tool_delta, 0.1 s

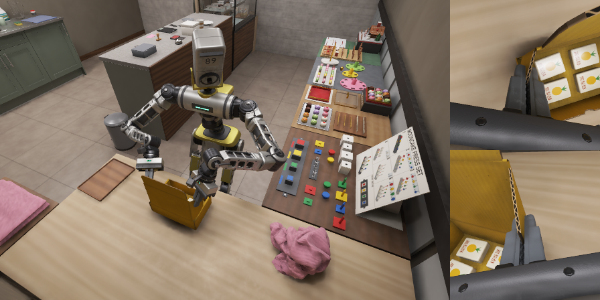R -328 776 591, 5 39 -92, -100 -1 -6, 2. L -112 751 491, -34 90 -27, -61 1 79, 2. Base. Camera 1780, 0 69 72, 100 0 0

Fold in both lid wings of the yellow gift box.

R493488500470507511498 L493512501516507473498 B500500500
